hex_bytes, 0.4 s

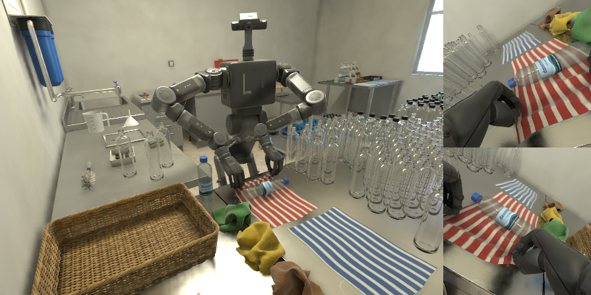R 56 574 949, 14 99 5, 52 -3 -85, 0, tips 17 51 119, 21 57 125, 4 56 124, -13 53 121, -28 55 110. L 223 573 1032, -7 99 -14, -59 7 80, 0, tips 14 -49 120, 20 -56 126, 4 -53 124, -12 -51 121, -28 -52 110. Base. Camera 604, -2 38 93, 100 4 0

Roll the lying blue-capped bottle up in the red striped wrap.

8128F26B18257FE809FFF8008008008008008008008008008008008008008008008427196CB78C7F8835FFF81171A7BC7F28907DB7FE8567E980080480C7F67E2801800800800
